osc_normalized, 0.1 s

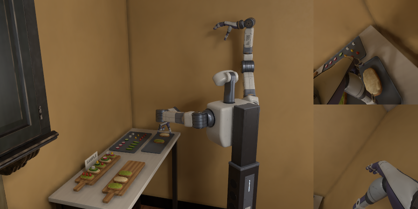R 376 -179 867, 58 37 -72, 63 36 69, 96, tips 15 -12 123, 21 106 124, 4 106 125, -13 107 122, -28 104 102. L 682 151 39, 0 0 -100, -67 -74 0, 71, tips 14 12 123, 15 -105 124, 6 -43 74, -10 -40 66, -21 -39 59. Base. Camera -1286 1208 871, 86 -44 -25, -45 -89 -2

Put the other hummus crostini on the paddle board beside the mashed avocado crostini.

[0.000, 0.000, 0.000, 0.000, 0.000, 0.000, -1.00, 0.000, 0.000, 0.000, 0.000, 0.000, 0.000, 0.000, 0.000, 0.000, 0.000, 0.000, 0.000, 0.000, 0.000, 0.000, 0.003, -0.002, -0.031, 0.000, 0.000, 0.000, -0.50, 0.000, 0.000, 0.000, 0.000, 0.000, 0.000, 0.000, 0.000, 0.000, 0.000, 0.000, 0.000, 0.000, 0.000, 0.000, 0.000, 0.000, 0.000]
